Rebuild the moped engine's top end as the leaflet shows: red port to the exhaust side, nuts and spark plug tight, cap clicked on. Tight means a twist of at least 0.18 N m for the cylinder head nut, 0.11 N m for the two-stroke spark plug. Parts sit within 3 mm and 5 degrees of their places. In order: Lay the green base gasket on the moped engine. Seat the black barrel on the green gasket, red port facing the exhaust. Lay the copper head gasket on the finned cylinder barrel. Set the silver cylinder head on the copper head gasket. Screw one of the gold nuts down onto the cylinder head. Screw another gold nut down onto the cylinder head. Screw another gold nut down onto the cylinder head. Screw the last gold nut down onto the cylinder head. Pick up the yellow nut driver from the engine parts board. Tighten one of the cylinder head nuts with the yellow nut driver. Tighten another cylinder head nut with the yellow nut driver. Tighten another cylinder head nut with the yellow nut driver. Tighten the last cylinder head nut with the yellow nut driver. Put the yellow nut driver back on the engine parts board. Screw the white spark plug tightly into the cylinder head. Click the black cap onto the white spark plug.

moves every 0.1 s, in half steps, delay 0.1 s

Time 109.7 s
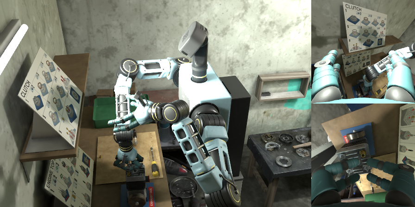C533 R460769526500600509400500494013t519485609i519514609m481515609r481485609e462676587 L465666490418533547541477588111t519566631i519434631m481434631r481566631e546705428

R479504493500344500500e496516503
R482504488500344500500e497514505
R484504484500344500500e497514505
R489504481500344500500e497514505
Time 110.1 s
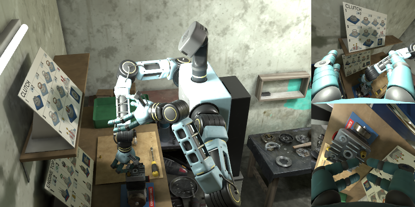C533 R456770524493600507432500427013t519485609i519514609m481515609r481485609e462678588 L465666490418533547541477588111t519566631i519434631m481434631r481566631e546705428

R495504479500346500500e497516505
R499504478498346500500e496516503
R505504477498346500500e497516505
R509506478498344500500e497518505
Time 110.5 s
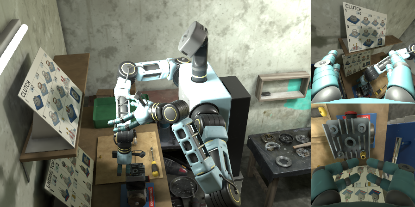C533 R455771520491600499512500401013t519485609i519514609m481515609r481485609e461680589 L465666490418533547541477588111t519566631i519434631m481434631r481566631e546705428

R516504482498344502500e495524507
R520504485498344502500e495522509
R523504489498344500500e495524509
R525504494500344500500e497520508
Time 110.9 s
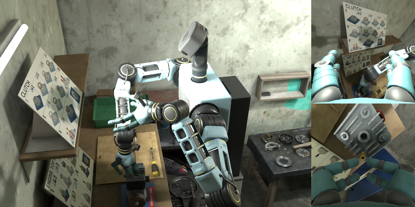C533 R458772517496600491589500455013t519485609i519514609m481515609r481485609e460684591 L465666490418533547541477588111t519566631i519434631m481434631r481566631e546705428

R526504500500344500500e497522508
R527506504500344500500e499522504
R526510510500344500500e499524506
R524512513498352500500e499524504
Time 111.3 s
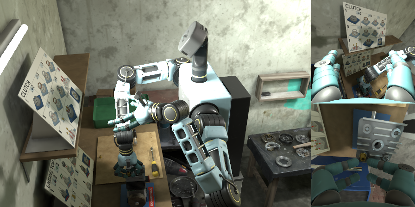C533 R461773516503600491595500530013t519485609i519514609m481515609r481485609e460686591 L465666490418533547541477588111t519566631i519434631m481434631r481566631e546705428

R516510512498392500500e500520500
Re500512500
R505502505
hold
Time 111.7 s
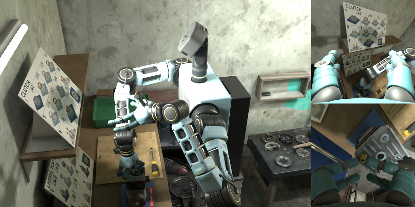C533 R464774518508600494564500577013t519485609i519514609m481515609r481485609e460689592 L465666490418533547541477588111t519566631i519434631m481434631r481566631e546705427

hold
hold
Rt500505500i500495500m500495500r500505500
hold
Rt500505500i500495500m500495500r500505500
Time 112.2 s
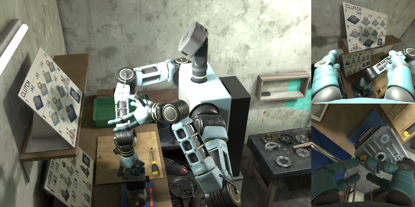C533 R464774518508600494564500577009t519487609i519512609m481513609r481487609e460690592 L465666490418533547541477588111t519566631i519434631m481434631r481566631e546705427

Rt500501500i500495500m500495500r500505500
Rt500499500i500500499m500495500r500505500
Ri500501499m500495500r500505500
Rt500503498i500497497m500498498r500502498
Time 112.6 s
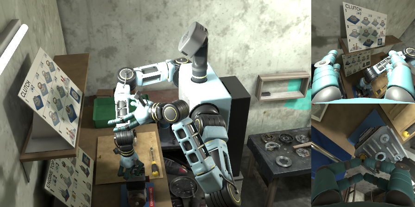C533 R464774518507600494564500577006t519488609i519510609m481507609r481493609e460690592 L465666490418533547541477588111t519566631i519434631m481434631r481566631e546705427

Rt500504498i500494497m500498497r500502497
R498498498500526500500t500504498
R493500493500574500500i500496499e501496496
R484500490500618500500e503488490
R480500491500644500500t500502499i500496498m500497498r500503498e503484490
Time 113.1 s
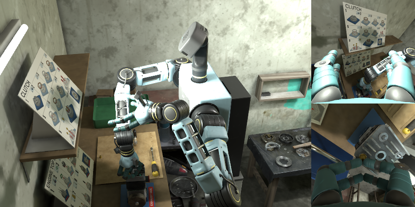C533 R463774517506600493579500562001t519491608i519508608m481507608r481494608e460689591 L465666490418533547541477588111t519566631i519434631m481434631r481566631e546705428

R477502495500654500500t500503499i500495498e503486492
R476502501500658500500i500494497m500496498r500504498e503488492
R477502507500660500500t500504498i500494496m500495497r500504497e503486493
R478502513500660500500i500493496r500505497e504484487
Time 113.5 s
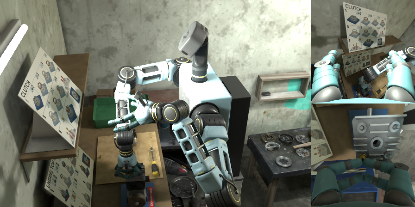C533 R460774516499600491600500492001t519491608i519508608m481506608r481494608e460687590 L465666490418533547541477588111t519566631i519434631m481434631r481566631e546705428

R481502519500658500500t500505497i500492495m500494496r500506496e505482489
R485502522500658502500
R490502526500658502500i500491494m500493495r500507495
R496502529500660502500e503492493
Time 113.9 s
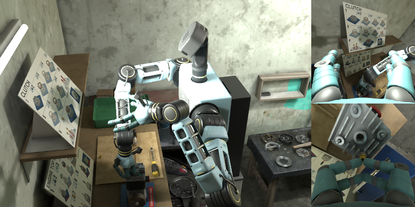C533 R456774518493600495557500418001t519491608i519508608m481506608r481494607e461684589 L465666490418533547541477588111t519566631i519434631m481434631r481566631e546705428

R502502530500660502500t500506496i500490493m500492494r500508494e505490489
R508502529500660500500e503492493
R514502526500660500500t500507495i500489491m500491493r500509493e503494493
R518502524500658500500e503494493
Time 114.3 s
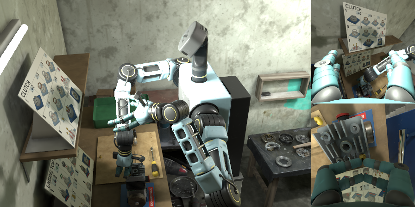C533 R455774523492600504461500408000t519491608i519508608m481505608r481495607e461682588 L465666490418533547541477588111t519566631i519434631m481434631r481566631e546705428

R523502519500658502500e503496493
R526502514502658502500e504496489
R530502510502660500500e503500492
R529502504500660500500e503496493
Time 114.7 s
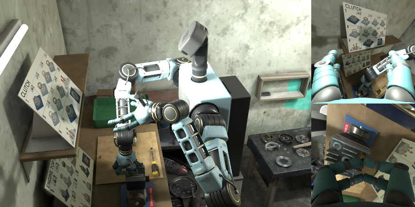C533 R458774525496600508407500462000t519491608i519508608m481505607r481495607e462681587 L465666490418533547541477588111t519566631i519434631m481434631r481566631e546705428

R530502498500660500500e503496493
R527502492500658500500e503494493
R524502486500658498500e504492489
R519502481500658498500
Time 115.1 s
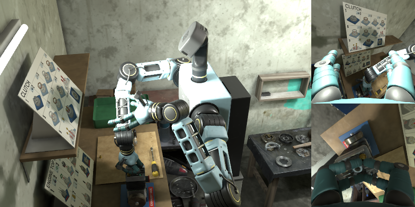C533 R462774525504600508413500548000t519491608i519508608m481505607r481495607e462680586 L465666490418533547541477588111t519566631i519434631m481434631r481566631e546705428

R516502484500632498500
R510502488502586498500
hold
hold
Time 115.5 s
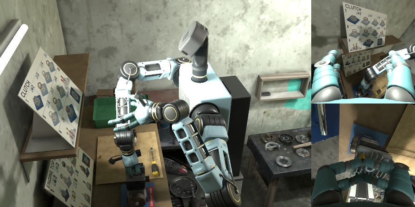C533 R465774523509600503470500595000t519491608i519508608m481505607r481495607e463678585 L465666490418533547541477588111t519566631i519434631m481434631r481566631e546705428

Ri500488490m500491492
hold
R504500501500498500500t500506497i500491493m500493495r500507495
R504500501500490500500t500502499i500497498m500498498r500502498
R503500506500474500500t500499500i500501500m500501500r500499500
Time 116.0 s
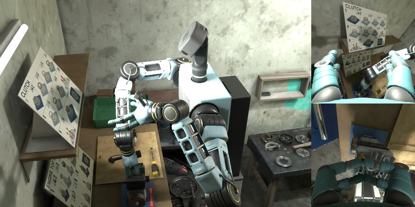C533 R465774522509600503476500597000t519491608i519508608m481505607r481495607e463678585 L465666490418533547541477588111t519566631i519434631m481434631r481566631e546705428

R499500510500434500500t500496500i500503500m500503500r500497500
R494500517500394498500t500494500i500505500m500505500r500495500e497512505
R489500520500364500500t500496500e497512505
R484500518500352500500i500504500e497512505
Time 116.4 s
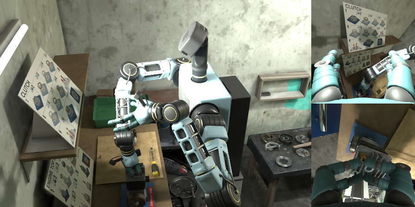C533 R464774524508600506441500581008t519487608i519511608m481509608r481491608e462679586 L465666490418533547541477588111t519566631i519434631m481434631r481566631e546705428

R482498515500346500500i500502500m500503500r500497500e497510507
R477498509500346500500t500500501m500503501r500497501e498510500
R477498505500346500500i500501501m500503501r500497501e498506502
R478500499500346500500t500499501e498508502
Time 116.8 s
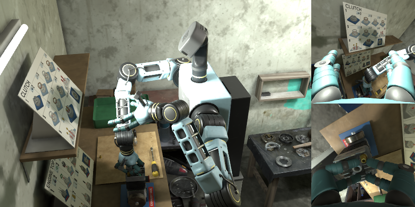C533 R461774526501600510400500509012t519486609i519514608m481513608r481487608e462680587 L465666490418533547541477588111t519566631i519434631m481434631r481566631e546705428

R479500493500344500500e498508502
R480500489500344500500e498512500
R484498484500346500500e498508502
R487498482500346500500e498508502
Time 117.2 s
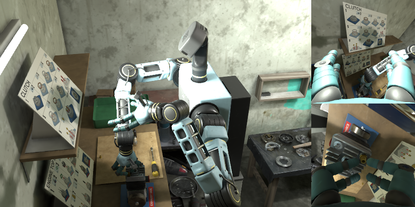C533 R457774525494600507422500438013t519485609i519514609m481514609r481486609e462681587 L465666490418533547541477588111t519566631i519434631m481434631r481566631e546705428

R493498481500346500500e498506502
R499500478500344500500
R505500479500344500500
R509500478498344500500e496516511
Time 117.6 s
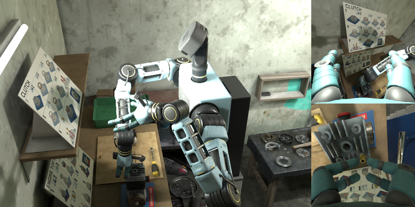C533 R455774520491600500508500400013t519485609i519514609m481514609r481486609e461683588 L465666490418533547541477588111t519566631i519434631m481434631r481566631e546705428

R514500482498346500500e497510508
R518500483498346500500
R523500489498346500500
R525498492500346500500e497520508
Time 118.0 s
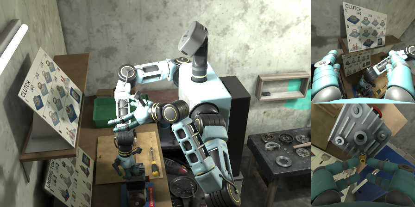C533 R457775517495600492581500442013t519485609i519514609m481514609r481486609e460686590 L465666490418533547541477588111t519566631i519434631m481434631r481566631e546705428

R526498498500346502500e497516507
R527498502498344500500e498514502
R525500508498344500500e499514504
R524500513498352500500
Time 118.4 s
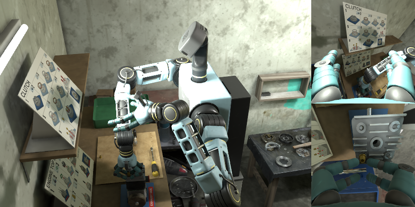C533 R461774516501600491599500513013t519485609i519514609m481514609r481486609e460687591 L465666490418533547541477588111t519566631i519434631m481434631r481566631e546705428

R518500512500394500500
R511500508500440500500
hold
hold
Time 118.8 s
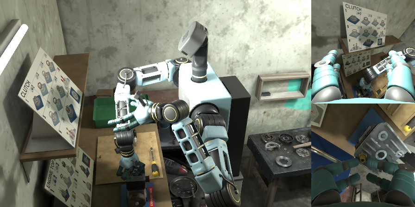C533 R464775517507600494569500573013t519485609i519514609m481514609r481486609e460690591 L465666490418533547541477588111t519566631i519434631m481434631r481566631e546705428

hold
hold
Rt500505500i500495500m500495500r500504500
hold
Rt500505500i500495500r500505500
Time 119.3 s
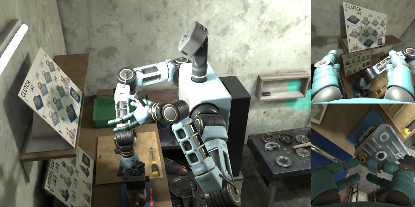C533 R464775517507600494568500574009t519488609i519513609m481512609r481488609e460690592 L465666490418533547541477588111t519566631i519434631m481434631r481566631e546705428

Rt500500499i500495500m500495501r500505501
Ri500500499r500504501
Ri500500499m500495500r500505500
Rt500503499i500497498m500498498r500502498
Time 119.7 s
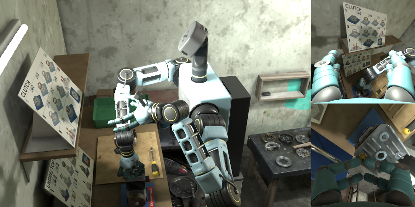C533 R464775517507600494568500574005t519488609i519510610m481508610r481492609e460690592 L465666490418533547541477588111t519566631i519434631m481434631r481566631e546705428

Rt500504498i500495497m500498496r500502496
R498498500500526500500r500502497
R489498496500574500500m500498498e501490494
R483500494500618500500t500502500i500497499
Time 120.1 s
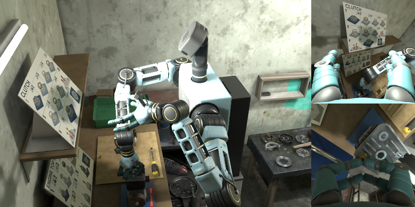C533 R464774517507600493573500569001t519491608i519508608m481507608r481494608e460689592 L465666490418533547541477588111t519566631i519434631m481434631r481566631e546705428

R477500495500644500500m500497498r500503498
R476500499500654500500t500502499i500496498e503486492
R474500504498658500500t500503498i500495497m500496497r500504497e503486490
R475500510498658502500e504482487
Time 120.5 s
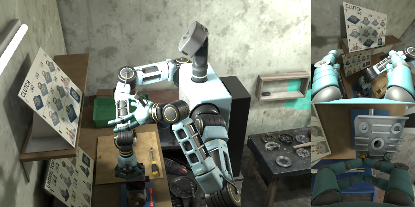C533 R460774516500600491600500498001t519491608i519508608m481506608r481494607e460687591 L465667490418533547541477588111t519566631i519434631m481434631r481566631e546705428

R478500515500658502500t500504498i500493496m500495497r500505497e505482489
R483500521500658500500m500494496r500506496e504486487
R487500524500658500500e503490493
R492502527498658500500t500505496i500491494m500493495r500507495e503492492
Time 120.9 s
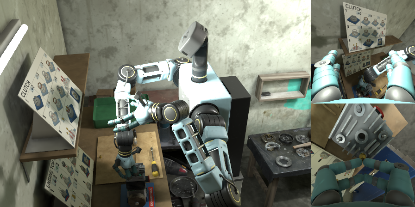C533 R456774518492600495553500415001t519491608i519508608m481506607r481494607e461684589 L465666490418533547541477588111t519566631i519434631m481434631r481566631e546705428

R498502529500658502500e504492489
R504502530500658502500e505488491
R510502529500658500500t500507496i500490493m500492494r500508494e503496492
R516502526500658500500e503494493
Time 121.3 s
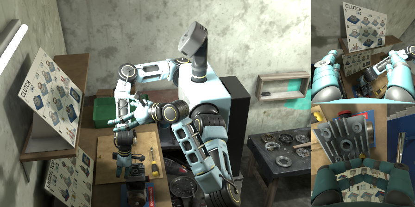C533 R455774522491600503468500405000t519491608i519508608m481506607r481495607e461682588 L465666490418533547541477588111t519566631i519434631m481434631r481566631e546705428

R520502523500658500500t500507495i500489492m500491493r500509493e503498492
R525502519502658500500e503498493
R526502512502656500500e503498493
R529502508500656500500e503494493
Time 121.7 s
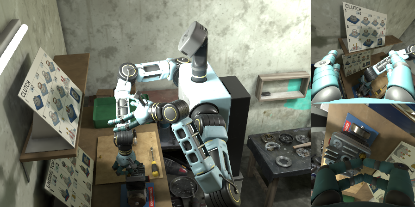C533 R457774526496600508411500455000t519491608i519508609m481505607r481495607e461681587 L465666490418533547541477588111t519566631i519434631m481434631r481566631e546705428

R531502502500658500500
R530502496500658500500
R527502490502658500500e503498493
R522502485502658500500e505494491
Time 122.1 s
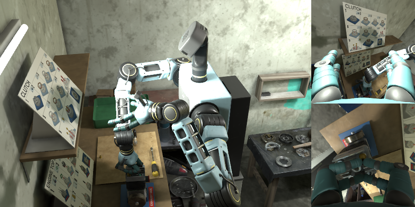C533 R462774525505600508413500550000t519491608i519508609m481505607r481495607e462680587 L465666490418533547541477588111t519566631i519434631m481434631r481566631e546705428

R519502481502658500500e506488489
R514502482500632500500e506490487
R508502487500584498500
hold
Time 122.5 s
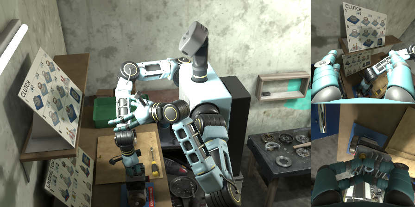C533 R465774523508600504467499594000t519491608i519508609m481505607r481495607e463678585 L466666490418533547541477588111t519566631i519434631m481434631r481566631e546705428

hold
hold
hold
R500500502500490500500t500506496i500491494m500493495r500507495
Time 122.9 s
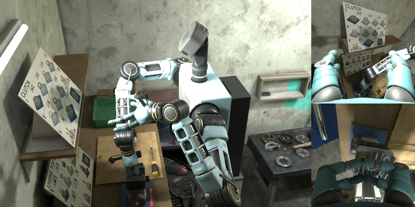C533 R465774522509600502477500597000t519491608i519508609m481505607r481495607e463678585 L465666490418533547541477588111t519566631i519434631m481434631r481566631e546705428

R499500504500474500500t500502499i500497498m500497498r500502498
R496500511500436500500t500499500i500501500m500501500r500499500
R492500515500394500500t500496500i500503500m500503500r500497500e497512505
R486500518500364498500t500494500i500506500m500505500r500495500e497512505
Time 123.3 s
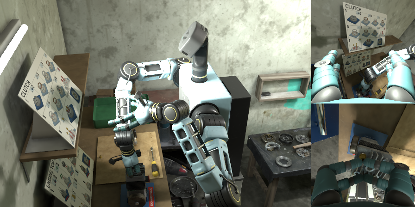C533 R464774523508600505451499587003t519490608i519509608m481507608r481493608e462679586 L465666490418533547541477588111t519566631i519434631m481434631r481566631e546705428

R484500518500350498500t500496500i500505500e497512505
R482500515500348498500i500504500m500504500r500496500e497514505
R479498511500346500500i500502500m500504500r500496500e497510507
R479498505500346500500t500500501m500503501r500497501e498508502
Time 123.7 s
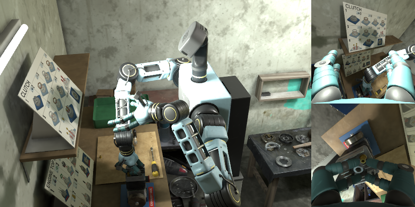C533 R461775525503600509405500532012t519486608i519514608m481511608r481489607e462680586 L465666490418533547541477588111t519566631i519434631m481434631r481566631e546705428

R478498499500346500500e499506504
R477500493500346500500e499508504
R480500489500346500500t500499500m500501501r500499501e499508504
R484500486500346500500e498508502
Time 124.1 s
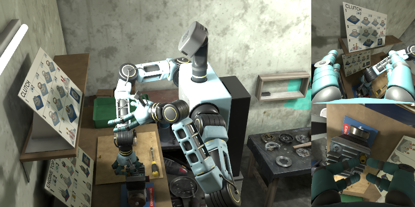C533 R457775525494600508420500439012t519486609i519514609m481514609r481486608e461682587 L465666490418533547541477588111t519566631i519434631m481434631r481566631e546705428

R488500484500346500500e499504504
R493500481498346500500e497508507
R499500478498346500500e497510507
R505498477500346500500e497514507
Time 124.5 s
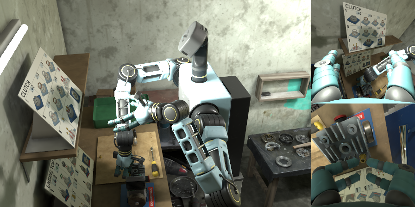C533 R455775522491600502484500401013t519485609i519514609m481514609r481486609e461682588 L465666490418533547541477588111t519566631i519434631m481434631r481566631e546705428

R509498477500346500500e499510504
R513498480500346500500
R516500484498346500500
R521500489498346500500e497514507
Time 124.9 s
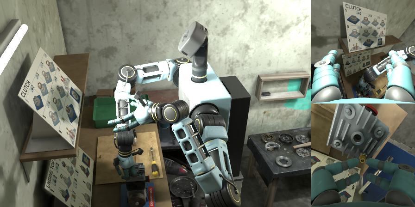C533 R456775517493600494565500424013t519485609i519514609m481514609r481486609e461684589 L465666490418533547541477588111t519566631i519434631m481434631r481566631e546705428

R523500493498346500500
R526498498498346500500
R527498502500346500500
R527498506500346500500e499516506
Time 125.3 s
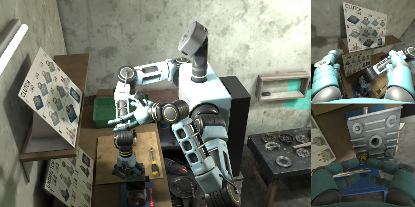C533 R460775516500600491600499499013t519485609i519514609m481514609r481486609e460687590 L465666490418533547541477588111t519566631i519434631m481434631r481566631e546705428

R524500511498354500500e500510500
R518500510498394500500e500506500
Re500506500
hold
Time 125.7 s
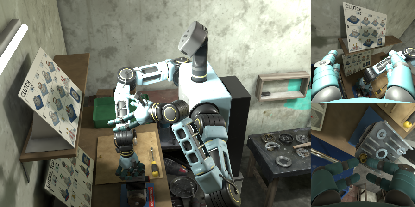C533 R463775517507600493574500567013t519485609i519514609m481514609r481486609e460689591 L465666490418533547541477588111t519566631i519434631m481434631r481566631e546705428

hold
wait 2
Rt500505500i500496500m500495500r500505500
hold
Rt500505500i500496501m500495500r500505500
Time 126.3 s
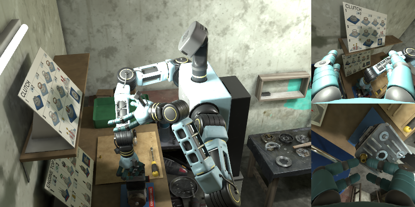C533 R463775517507600493571500570012t519486609i519514609m481513609r481487609e460689591 L465666490418533547541477588111t519566631i519434631m481434631r481566631e546705428

Rt500505500i500496501m500495500r500505500
Rt500505500i500501500m500495500r500505500
Rt500501500i500499500m500497500r500503500
Rt500502498i500495496m500497497r500503497
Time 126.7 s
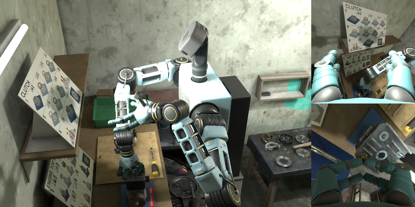C533 R463774517507600493571500570003t519492609i519511610m481507609r481493609e460689591 L465666490418533547541477588111t519566631i519434631m481434631r481566631e546705428

Rt500501498
R498502502500526500500t500503498i500494497m500496497r500504497
R492502497500572500500r500503498
R485502496500616500500e499488496
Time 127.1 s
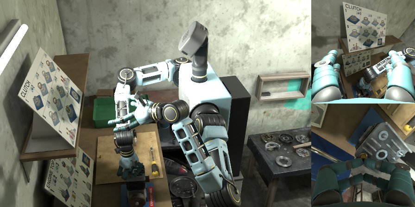C533 R463775517506600493575500566001t519492608i519509608m481506608r481494608e460689591 L465666490418533547541477588111t519566631i519434631m481434631r481566631e546705428

R479502497500642500500i500495498r500504498e501486494
R478502501500652500500t500504498i500494497m500496497r500504497e503484492
R477502507500656500500e503486492
R477502511498658500500m500495496r500505496e503486492
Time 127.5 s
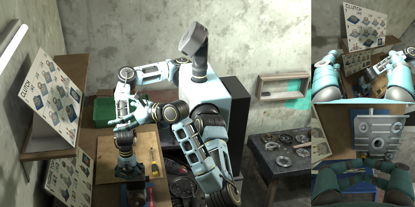C533 R460775516500600491600500496001t519492609i519509608m481506608r481494608e460687591 L465667490418533547541477588111t519566631i519434631m481434631r481566631e546705428

R480502517498658500500e503486492
R485502520498658500500t500505497i500492496m500494496r500506496e504486487
R489502524500658500500
R494502527500658500500t500506496i500491495m500493495r500507495
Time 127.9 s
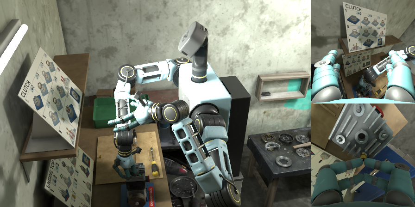C533 R456774518493600494560500420000t519492609i519509608m481506608r481494608e461685589 L465666490418533547541477588111t519566631i519434631m481434631r481566631e546705428

R498502529500658500500e504490487
R504502530500658502500t500507495i500490493m500492494r500508494
R510502527500658502500
R516502524500658502500t500508494i500489492m500491493r500509493
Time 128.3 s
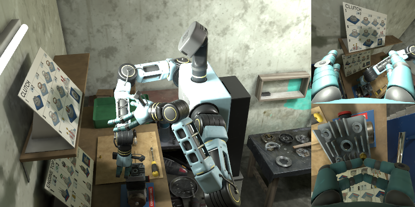C533 R455774522491600502477500403000t519492609i519509609m481505608r481495608e461683588 L465666490418533547541477588111t519566631i519434631m481434631r481566631e546705428

R519502521500658500500e503498492
R523502517500658500500i500488491m500490491r500510492e503496493
R526502512502656500500e503498493
R527502506502656500500e503498493
